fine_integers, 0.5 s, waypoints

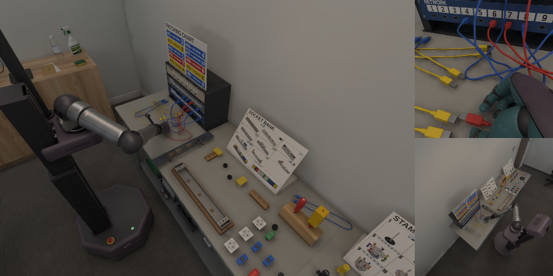R 500 82 802, -6 61 -79, 99 10 0, 14, tips 15 27 124, 16 67 126, 7 43 74, -10 40 66, -21 39 60. Base. Camera 112 -1024 1842, 41 58 -70, 83 -56 2
50033,8220,80158,-17365,-19228,-5935,1379,1513,2660,12437,1553,6735,12572,650,4344,7379,-986,4017,6648,-2146,3888,5996,0,0,0

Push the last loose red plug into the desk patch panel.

50011,8779,79366,-17382,-19246,-5934,1197,1488,2904,12437,1548,6446,12571,645,4298,7299,-1001,3998,6586,-2090,3929,5969,1,6,-1
